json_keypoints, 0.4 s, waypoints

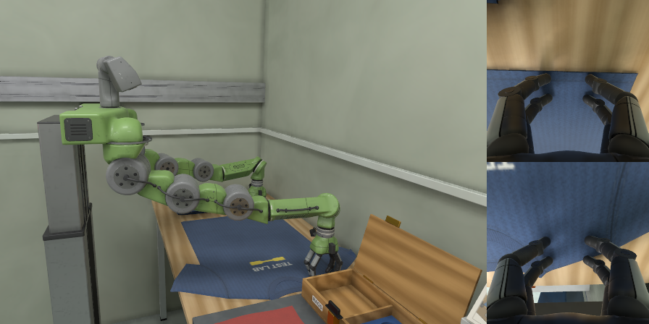R 703 -299 17, 1 0 -100, 100 2 1, 51, tips 18 -34 147, 18 34 147, -18 33 147, -18 -34 147. L 692 308 16, 0 0 -100, 100 2 0, 52, tips 18 34 147, 18 -34 146, -18 -34 146, -18 34 146. Base. Camera 84 -1197 650, 32 92 -22, 94 -33 2
{"right": {"points": [702.6, -298.9, 136.5, 667.8, -299.7, 16.3, 739.1, -298.6, 16.8], "thumb": [18.4, -33.8, 146.6], "index": [18.4, 33.6, 146.8], "middle": [-18.4, 33.5, 146.8], "ring": [-18.4, -33.9, 146.6]}, "left": {"points": [691.8, 308.4, 136.2, 727.4, 308.7, 16.2, 655.8, 307.1, 16.3], "thumb": [18.4, 33.7, 146.5], "index": [18.4, -33.9, 146.2], "middle": [-18.4, -33.8, 146.3], "ring": [-18.4, 33.8, 146.2]}, "base": [0.0, 0.0, 0.000]}

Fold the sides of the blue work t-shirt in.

{"right": {"points": [702.8, -298.9, 133.4, 677.6, -299.4, 13.3, 729.3, -298.6, 13.6], "thumb": [18.4, -23.7, 144.6], "index": [18.4, 19.7, 143.7], "middle": [-18.4, 19.4, 143.8], "ring": [-18.4, -19.8, 143.5]}, "left": {"points": [691.9, 308.3, 133.1, 716.4, 308.4, 13.0, 666.6, 307.3, 13.2], "thumb": [18.4, 22.7, 144.5], "index": [18.4, -17.9, 143.7], "middle": [-18.4, -17.7, 143.8], "ring": [-18.4, 17.7, 143.8]}, "base": [0.0, -0.1, 0.000]}
